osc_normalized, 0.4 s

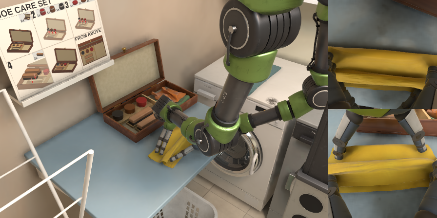R 434 -8 888, 82 11 -56, 16 -99 5, 126, tips 0 -104 126, 12 102 129, -12 102 128. L 486 0 885, 2 2 -100, 16 -99 -2, 126, tips 0 103 127, 12 -101 129, -12 -101 129. Base. Camera -179 808 1815, 53 -61 -59, -75 -66 -1

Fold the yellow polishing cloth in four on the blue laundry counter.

[0.001, -0.002, 0.005, 0.000, 0.000, 0.000, -1.00, 0.000, 0.007, 0.002, 0.000, 0.000, 0.000, 0.000, 0.000, 0.000, -0.001, 0.001, -0.018, 0.000, 0.000, 0.000, -1.00, 0.000, 0.000, 0.000, 0.000, 0.000, 0.000, 0.000, 0.000, 0.000, 0.000, 0.000, 0.000]
